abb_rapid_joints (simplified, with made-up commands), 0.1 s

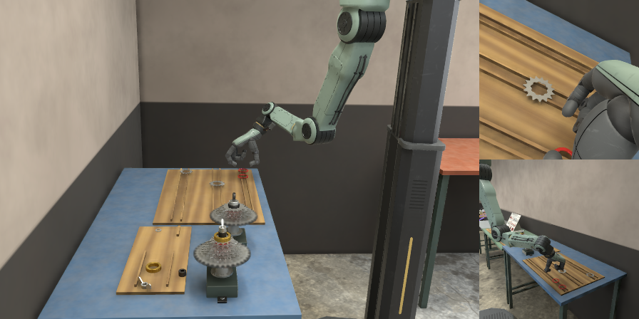R joints 59 20 76 39 -91 -61, 456 -359 77, -3 22 -97, 99 14 0, 31, tips 21 21 130, 21 91 132, 8 53 90, -13 49 80. Torso joints 752. Base. Camera 297 1452 678, 9 -95 -30, -99 -10 2
MoveAbsJ [59.4,20.1,76.0,38.7,-91.1,-60.8], v10, fine, tool0;
g_MoveTo 31.3;
Set_thumb [21.3,21.3,130.3];
Set_index [21.4,90.8,132.0];
Set_middle [8.0,52.6,89.5];
Set_ring [-13.2,48.6,79.5];
Set_torso [751.6];
Set_base [0.0,0.0,0.0];

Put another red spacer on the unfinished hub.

MoveAbsJ [60.6,24.2,65.5,38.9,-87.3,-66.1], v500, fine, tool0;
Set_thumb [21.7,21.8,131.1];
Set_index [21.4,90.9,131.9];
Set_middle [8.0,52.8,89.4];
Set_ring [-13.2,48.5,79.6];
